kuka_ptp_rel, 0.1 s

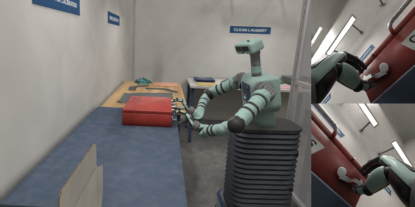R joints 58 47 -80 101 -31 -111 150, 589 -160 55, 99 -9 -11, 11 -1 99, 33, tips 13 16 105, 18 62 105, 3 62 105. L joints 54 50 -76 100 -38 -102 151, 596 183 52, 99 5 -10, -10 0 -99, 31, tips 13 -18 105, 18 -61 105, 3 -61 105. Torso joints 187. Base. Camera 696 1849 528, 1 -97 -23, -100 -2 4

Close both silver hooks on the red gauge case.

R: PTP_REL {A1 0.18, A2 0.25, A3 -0.15, A4 0.29, A5 0.29, A6 -0.14, A7 0.05}
R: GRIP(32.6)
L: PTP_REL {A1 -0.02, A2 0.19, A3 0.04, A4 0.45, A5 0.12, A6 -0.06, A7 -0.23}
